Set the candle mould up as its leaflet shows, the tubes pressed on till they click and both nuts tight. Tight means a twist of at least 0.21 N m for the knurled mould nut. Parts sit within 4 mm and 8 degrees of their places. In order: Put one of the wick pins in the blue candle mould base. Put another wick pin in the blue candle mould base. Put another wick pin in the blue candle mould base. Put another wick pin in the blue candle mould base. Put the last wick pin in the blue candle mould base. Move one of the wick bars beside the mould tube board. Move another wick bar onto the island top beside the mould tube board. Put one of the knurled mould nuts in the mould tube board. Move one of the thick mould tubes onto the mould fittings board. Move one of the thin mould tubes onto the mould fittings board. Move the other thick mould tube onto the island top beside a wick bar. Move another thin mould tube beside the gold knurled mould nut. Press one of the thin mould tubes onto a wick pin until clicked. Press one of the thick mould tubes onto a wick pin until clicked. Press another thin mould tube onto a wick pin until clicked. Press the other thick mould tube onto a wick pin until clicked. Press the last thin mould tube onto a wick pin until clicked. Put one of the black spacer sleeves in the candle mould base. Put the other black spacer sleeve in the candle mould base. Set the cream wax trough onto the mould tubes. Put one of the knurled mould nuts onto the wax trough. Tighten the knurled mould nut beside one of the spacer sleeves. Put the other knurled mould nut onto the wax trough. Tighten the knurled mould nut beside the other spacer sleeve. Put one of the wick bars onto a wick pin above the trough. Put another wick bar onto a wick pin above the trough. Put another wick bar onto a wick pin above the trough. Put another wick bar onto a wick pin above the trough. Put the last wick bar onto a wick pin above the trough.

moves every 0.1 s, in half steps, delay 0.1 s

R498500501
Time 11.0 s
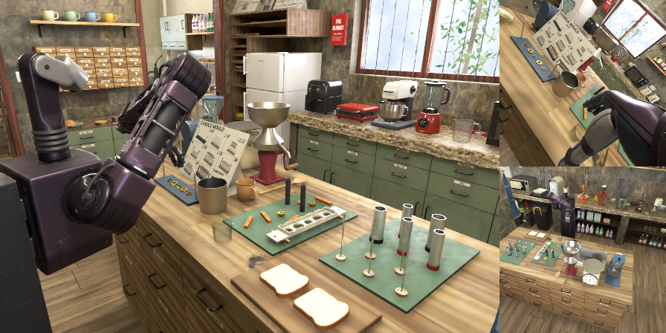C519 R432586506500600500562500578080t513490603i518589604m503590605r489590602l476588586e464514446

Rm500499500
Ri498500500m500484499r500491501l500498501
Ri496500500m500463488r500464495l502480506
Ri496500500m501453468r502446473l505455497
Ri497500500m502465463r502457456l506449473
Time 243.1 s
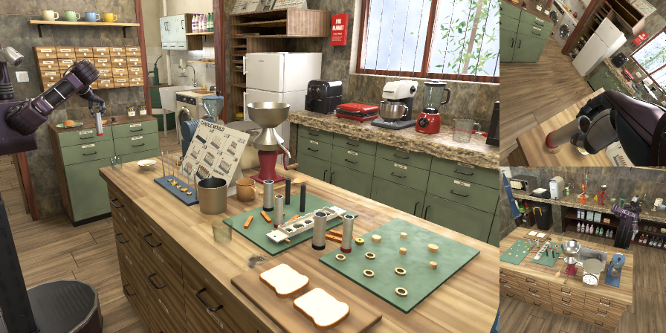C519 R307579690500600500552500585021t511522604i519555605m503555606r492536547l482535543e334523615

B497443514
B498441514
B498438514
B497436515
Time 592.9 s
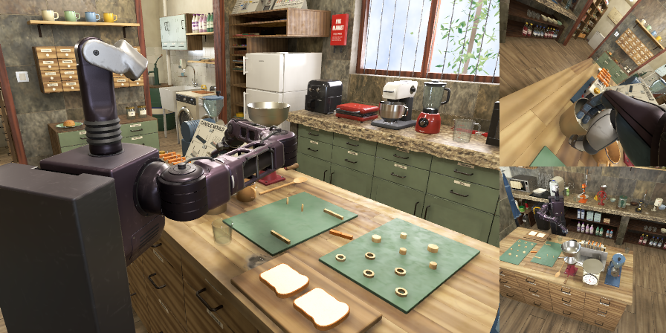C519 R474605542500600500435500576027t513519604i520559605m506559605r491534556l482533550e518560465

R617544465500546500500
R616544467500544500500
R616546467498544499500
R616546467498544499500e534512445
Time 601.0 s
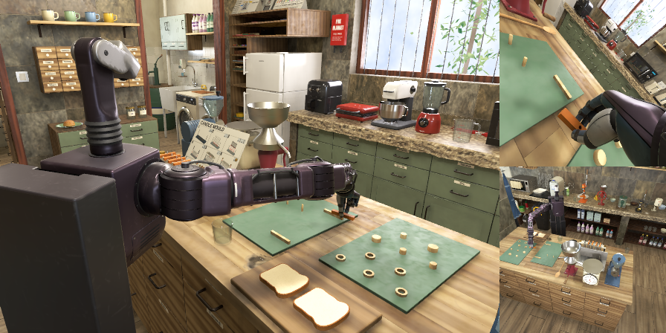C519 R578632519500600500557500582010t513528604i520550605m505550606r492535547l482535543e535572441

hold
hold
hold
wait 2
B501502500
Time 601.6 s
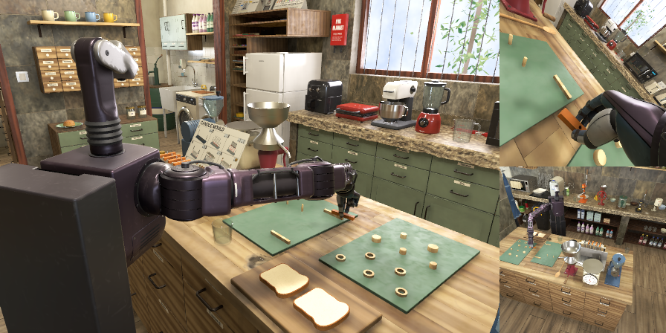C519 R578632519500600500557500582010t513528604i520550605m505550606r492535547l482535543e535572442

B505508499
B510517498
B517527497
B522536496
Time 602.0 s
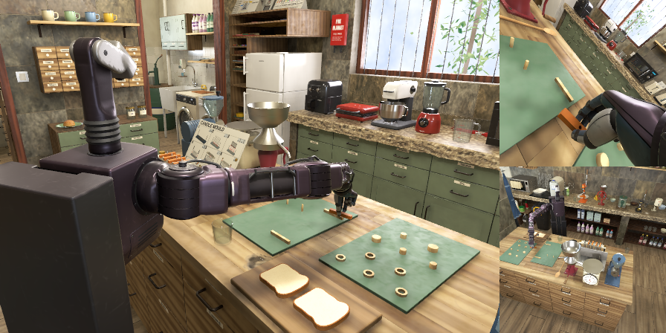C519 R575632522500600501557500582010t513528604i520550605m505550606r492535547l482535543e533572444

B528544495
B531550495
B534555494
B534556494
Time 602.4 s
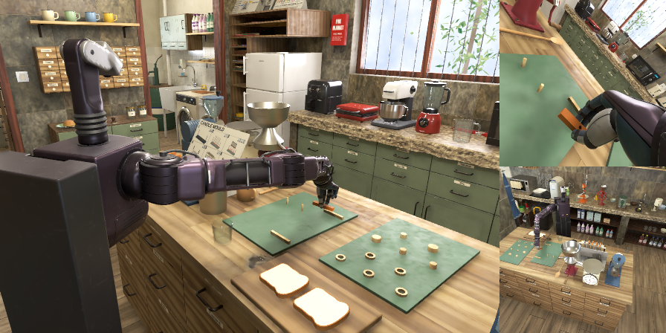C519 R563632539500600500558500581010t513528604i520550605m505550606r492535547l482535543e521571460

Rt499509497i500496499m499493497r500501500 B534556494
B533554494
B532551494
B528544495
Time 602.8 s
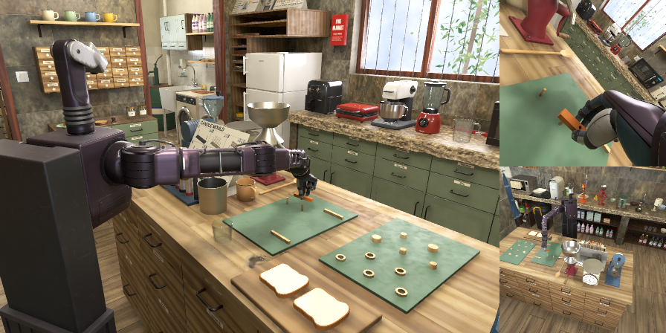C519 R548632558500600500560500580010t512527604i520550605m505549606r492536547l482535543e504572480

B523537496
B517529497
B511520498
B506509499
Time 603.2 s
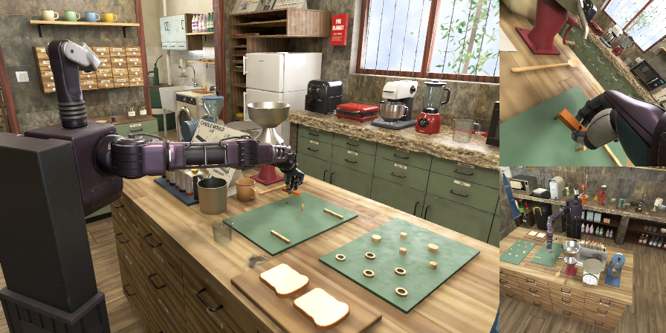C519 R539633571500600500561500580010t512527604i520550605m505549606r492536547l482535543e494572494

hold
hold
hold
hold
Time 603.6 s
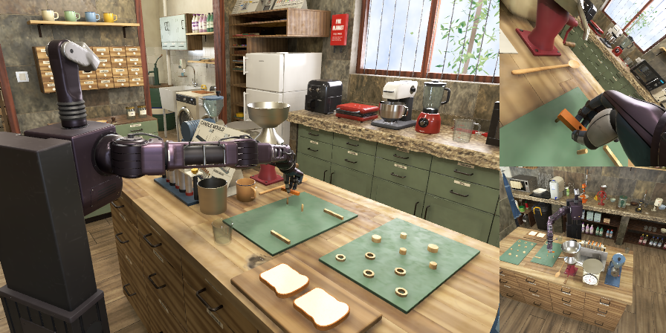C519 R539633571500600500561500579010t512527604i520550605m505549606r492536547l482535543e492572496

hold
hold
hold
R468488506500490500500
